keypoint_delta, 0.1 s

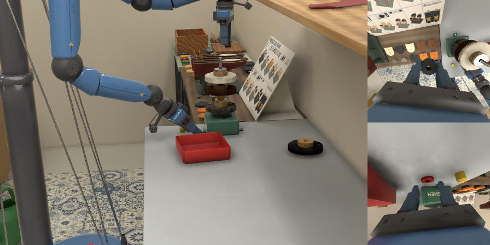R 10 652 1873, 61 71 36, -51 0 86, 48. L 151 370 2116, 0 100 0, -28 0 -96, 38. Base. Camera 682, -1 32 95, 100 4 0

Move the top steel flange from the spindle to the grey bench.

R499463499506499488492500513 L500500500502499509497499491 B500500500
